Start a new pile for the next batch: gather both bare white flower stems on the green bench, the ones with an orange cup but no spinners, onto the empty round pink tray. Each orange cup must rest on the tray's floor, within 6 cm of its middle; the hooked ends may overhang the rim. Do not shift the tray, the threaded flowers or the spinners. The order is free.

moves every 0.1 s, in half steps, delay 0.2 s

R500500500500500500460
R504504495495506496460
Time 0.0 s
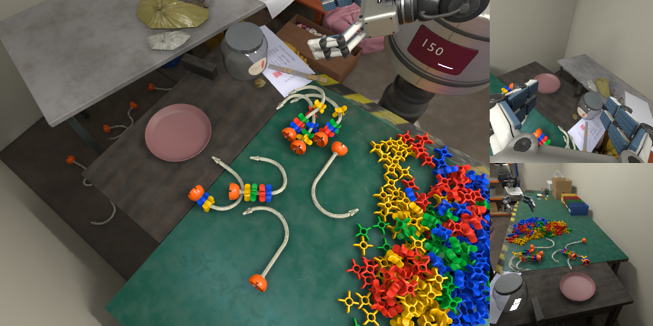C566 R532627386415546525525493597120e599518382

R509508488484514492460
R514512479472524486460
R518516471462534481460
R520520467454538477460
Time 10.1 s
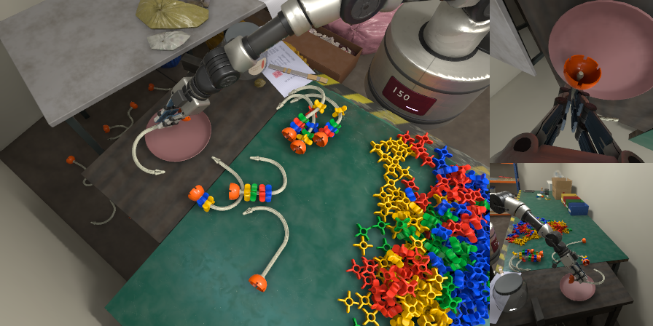C566 R435700375431571491543531415008e553619400

R502536496501500502500
R500522497
hold
hold
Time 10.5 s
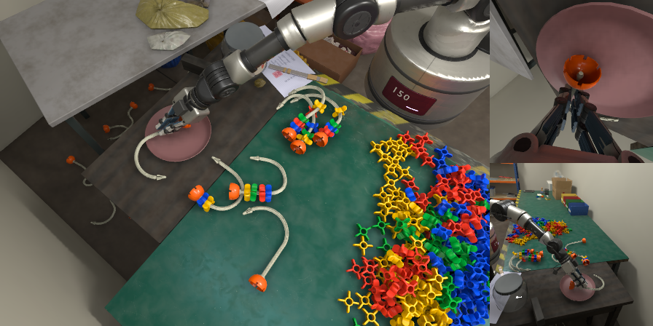C566 R434709375430571491542532415008e551629399

hold
R502502499
R502502499500500500514
hold
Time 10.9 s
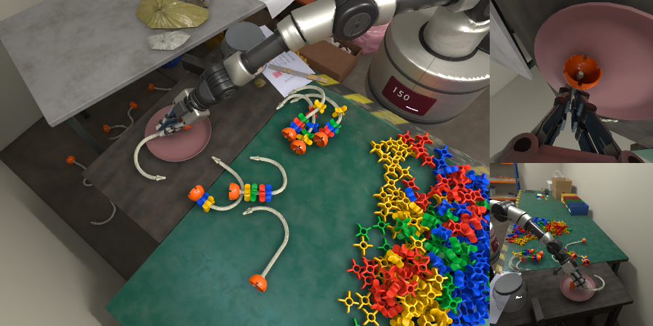C566 R434710375430570491542532415008e551630399

hold
hold
hold
hold
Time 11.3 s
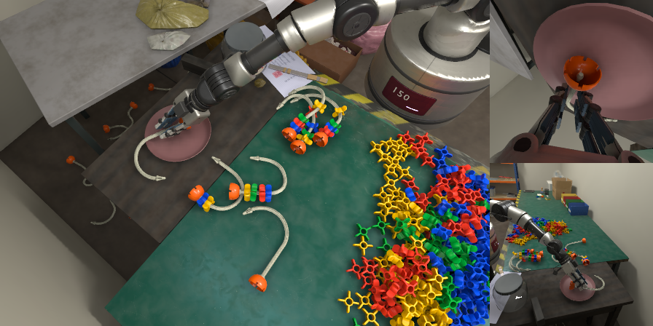C566 R434710375430570491542532415022e551630399

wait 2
R500496500
R500476500
R503452498499500498500
R510428487498500497500
R522418473496498495500
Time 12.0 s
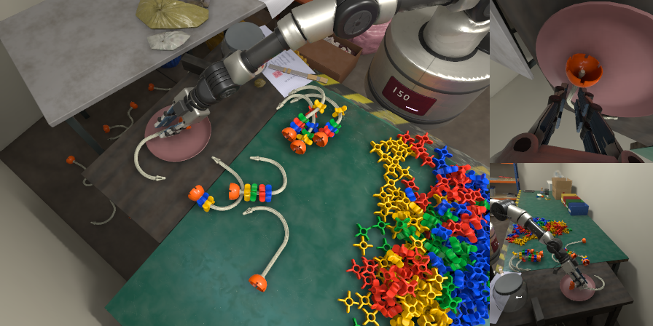C566 R434707375430570491542532415022e551629399

R543432444496494495500
R564456422495492494500
R576482405494490492500
R578492401495488494500
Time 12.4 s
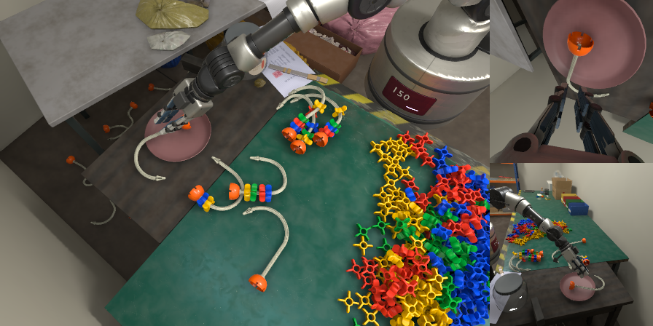C566 R440692367432572488545528416022e555614397

R579500403495486494500
R581500402495486494500
R581500402494486492500
R579500400494486492500
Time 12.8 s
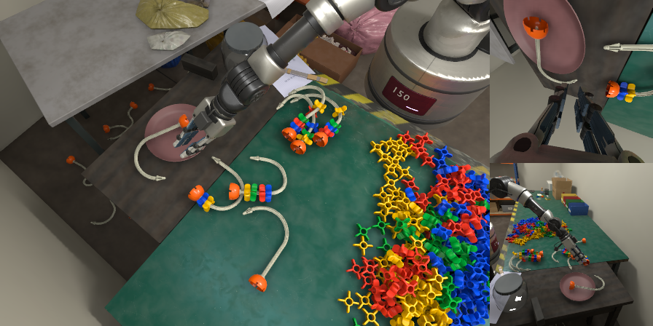C566 R456691347436574479553523419022e561602390

R579502400497486492500
R581502402497486492500
R581502402497486492500
R579500403497486492500
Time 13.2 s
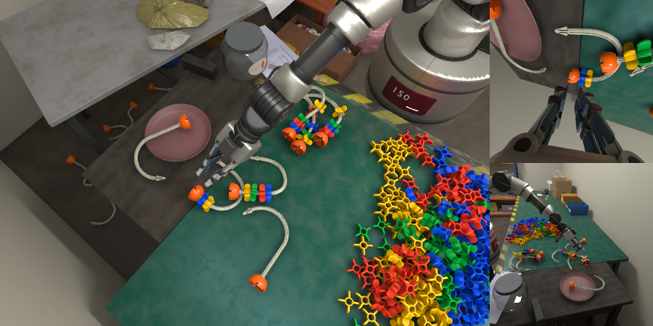C566 R472691327442576471562518424022e568597382

R579500403497486492500
R579502403495486491500
R579508403497486492500
R578514404497486492500
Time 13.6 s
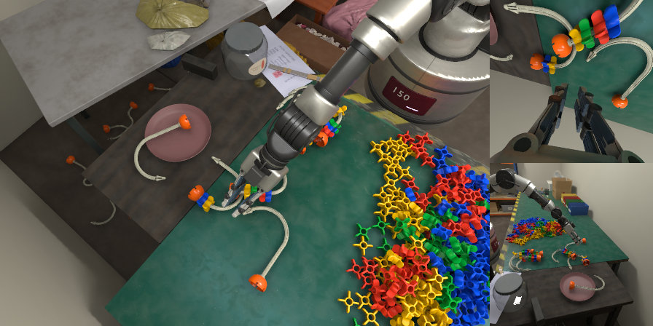C566 R488691307449578464570513430022e574595373

R574522409498486491500
R567522417497488492500
R554522435498490494500
R538518455
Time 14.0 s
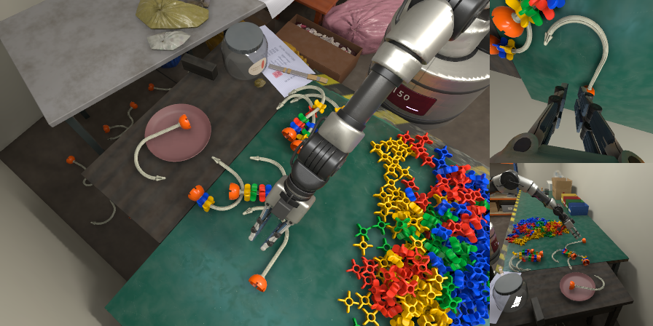C566 R504694288457580459577508436022e580598365

R520512477499496498500
hold
hold
hold
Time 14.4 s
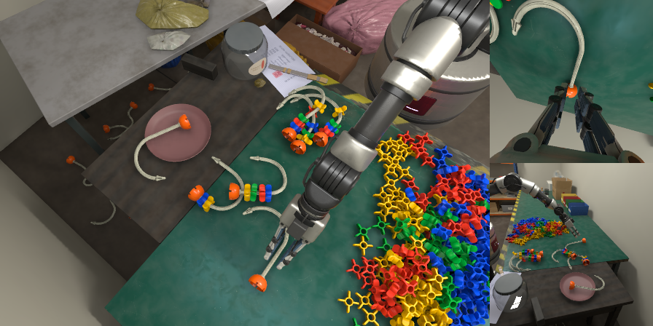C566 R511697280461581456579506439022e582602360

hold
R492516493500500500510
R486534485
R484550482
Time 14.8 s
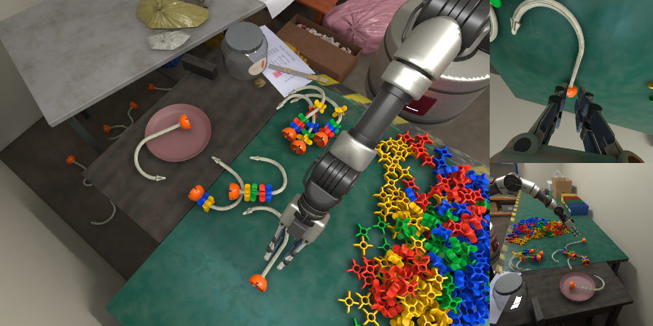C566 R510697280461581456579506439022e582602360

R488552484
R493544491500500500500
R495536494
R496526495
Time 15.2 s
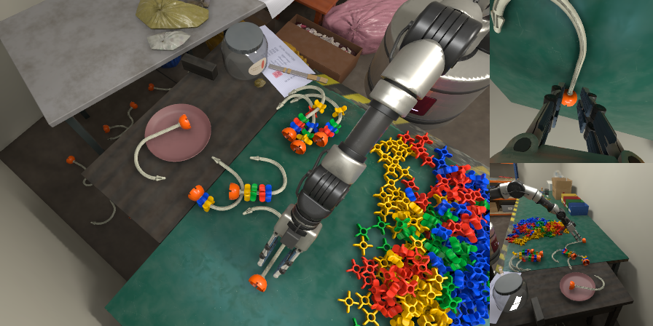C566 R508707277461581456579506440032e580611358

R498522497
R499516498
hold
hold
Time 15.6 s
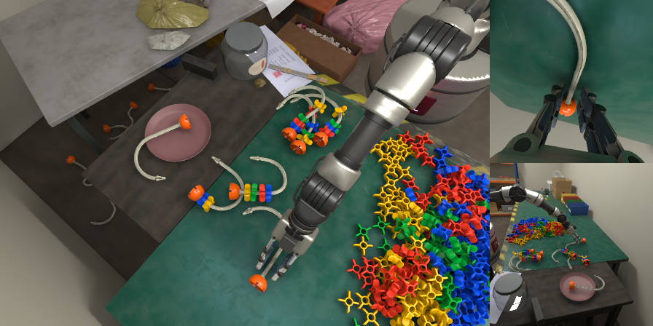C566 R507712276461581456579506440032e579618356

hold
hold
R500500500500500500468
hold
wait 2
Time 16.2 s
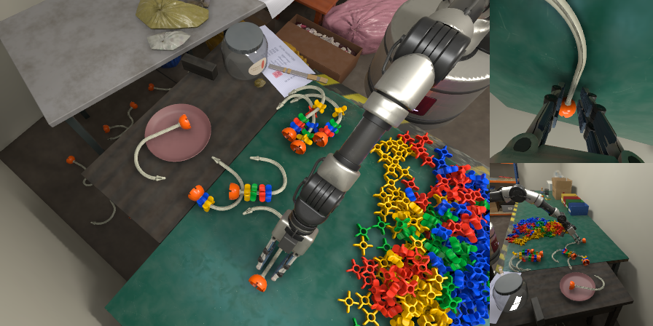C566 R507713276461581456579506440030e579618356

hold
hold
hold
hold
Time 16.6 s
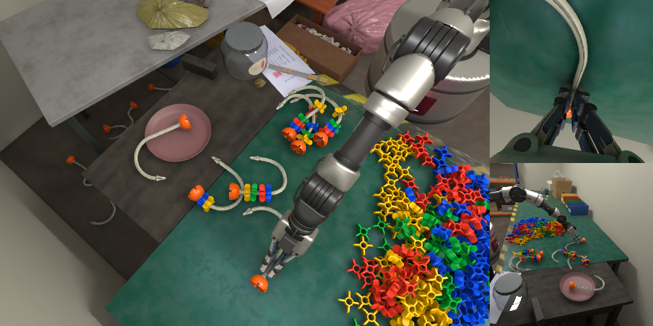C566 R507713276461581456579506440008e579618356

hold
hold
R500476500
R498452504
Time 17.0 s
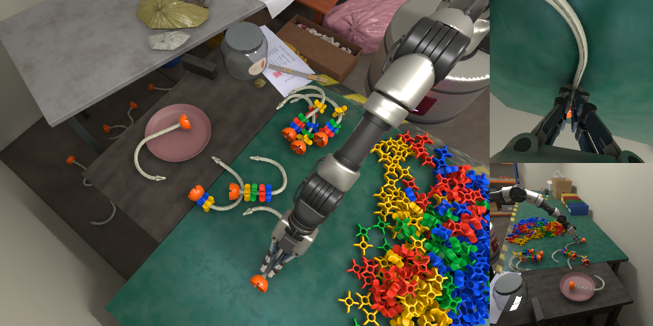C566 R507713276461581456579506440008e579618356

R493422511499504498500
R486416524499510496500
R467420549499516493500
R451440576499522493500
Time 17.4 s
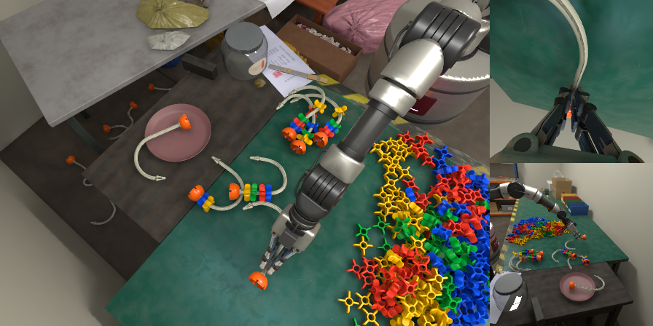C566 R506702277461581456578505438008e580612358

R438466596497526492500
R436486603498526494500
R433498606498526494500
R433500606498528494500
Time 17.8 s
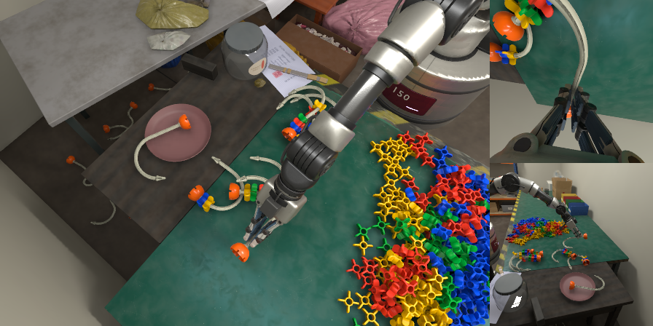C566 R496691293458582461568500426008e578601365

R433500606498528494500
R434500604498528494500
R433502606498528494500
R434502604498528494500
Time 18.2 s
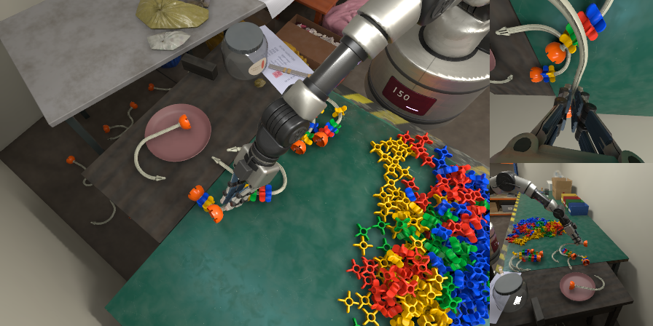C566 R482691315455583468553496415008e572598375

R433500606498528494500
R433500606498528497500
R433500606498528497500
R436504603496528495500
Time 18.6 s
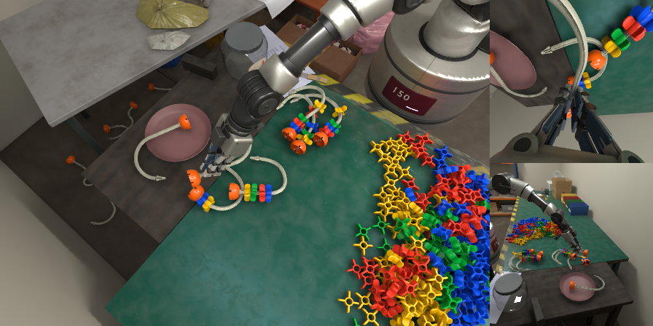C566 R469691336453585475535492406008e565599384

R434512604496528495500
R436524600498526497500
R451548576498522497500
R466568551498518497500
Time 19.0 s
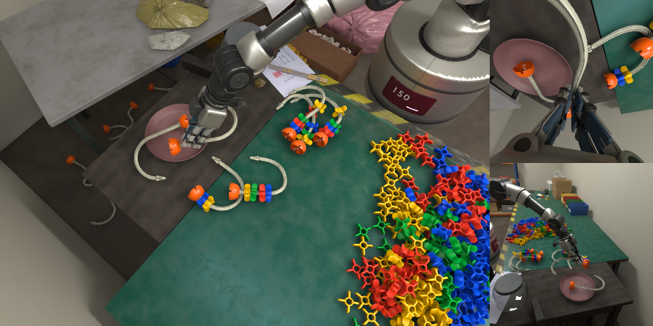C566 R455693358452586482515488402008e559605393

R482568526
R493552511498504501500
R498536501
R503532500
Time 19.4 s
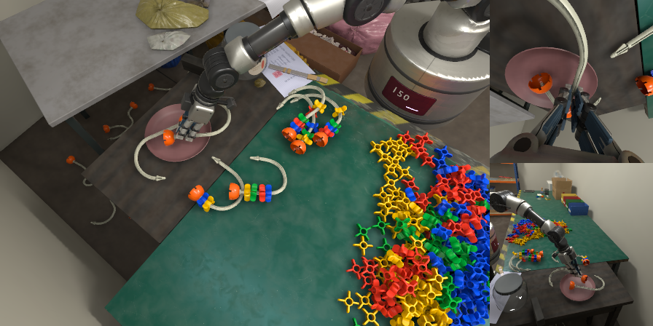C566 R449706368452587486505486401008e553619397

R500520500
hold
hold
hold
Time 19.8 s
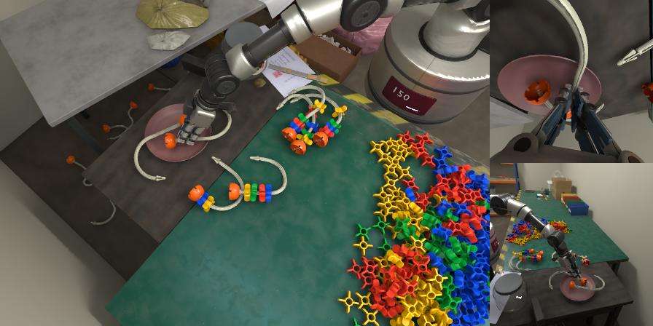C566 R449710368452586486505486401008e553622397

hold
hold
R500502500500500500514
hold
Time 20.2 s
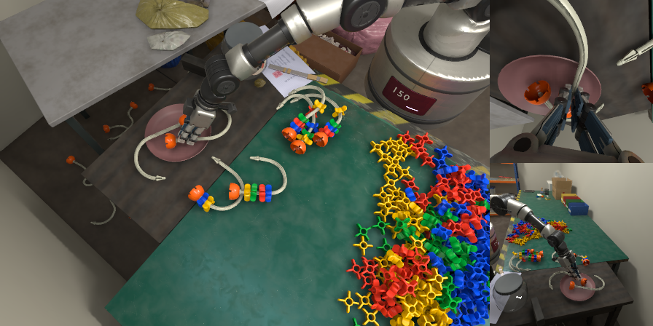C566 R449710368452587486505486401008e553622397

hold
hold
hold
hold
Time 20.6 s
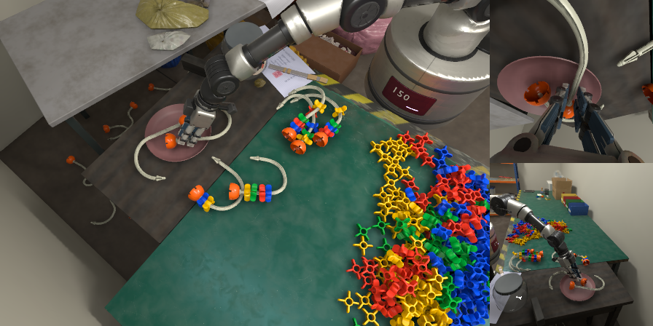C566 R449710368452587486505486401022e553622397

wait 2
R500496500
R503478500
R506458501
R510438503
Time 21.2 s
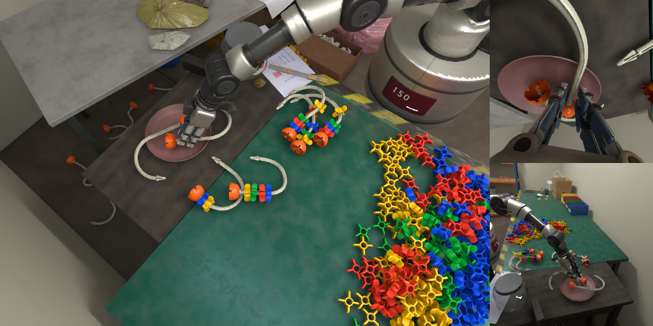C566 R449710368452587486505486401022e553622397

R516428505
R527416509502500496500
R539410511504500492500
R545418513503500490500
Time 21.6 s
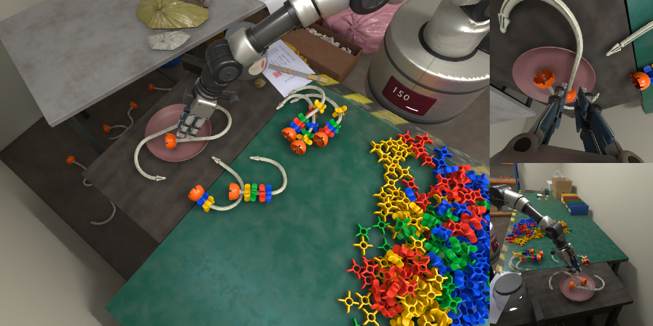C566 R452697369452587486505486401022e555611398

R545432513501500489500
R540450512503500490500
R529466508502500493500
R516484505
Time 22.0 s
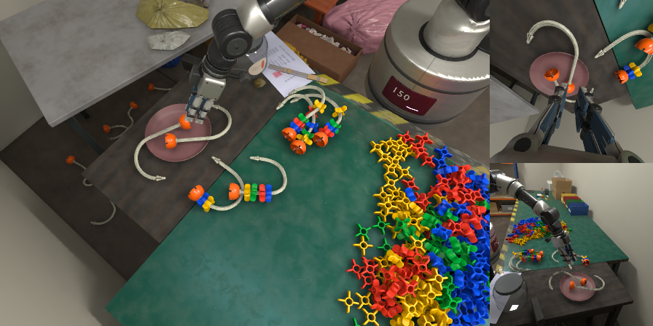C566 R461681371457589487504488401022e561595400

R504494502500500497500
R500500500
hold
hold
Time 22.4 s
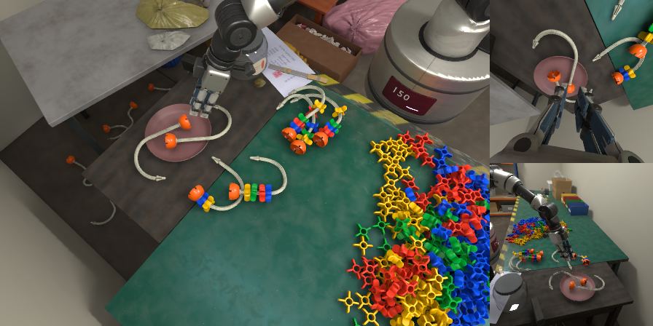C566 R464677372460591488504488401022e564590401

hold
hold
hold
hold
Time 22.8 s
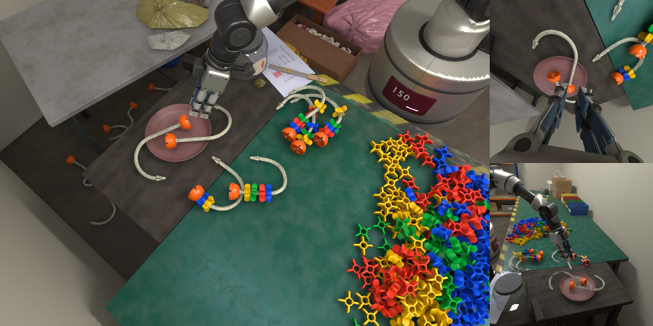C566 R464678372460591488504488401022e564591400

hold
hold
hold
hold
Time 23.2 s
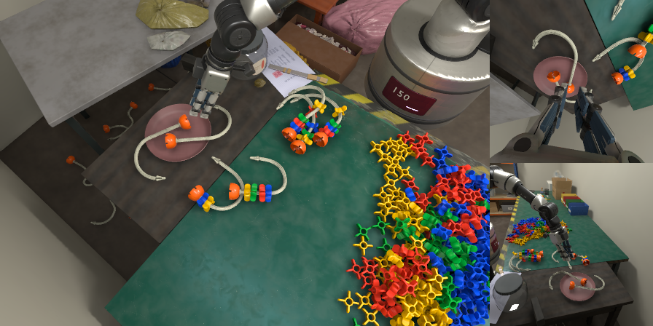C566 R464678372460591488504488401022e564591400

done
